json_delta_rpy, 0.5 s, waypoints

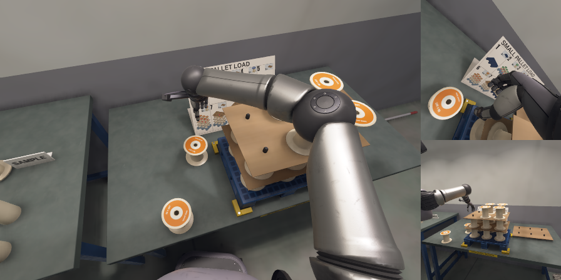R 582 77 262, -14 -3 -99, 99 1 -15, 51, tips 13 7 104, 17 71 105, 4 71 105, -10 72 102. Base. Camera 123 4 756, 57 4 -82, 7 -100 0

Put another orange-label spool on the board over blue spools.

{"arm": {"position": {"x": 4.2, "y": 20.9, "z": -138.4}, "rotation": {"roll": 1.0, "pitch": -2.5, "yaw": 4.1}, "grip": 0.64, "thumb": {"thumb_x": -0.1, "thumb_y": 0.2, "thumb_z": 0.0}, "index": {"index_x": 0.0, "index_y": 0.2, "index_z": 0.0}, "middle": {"middle_x": 0.0, "middle_y": 0.1, "middle_z": 0.0}}}
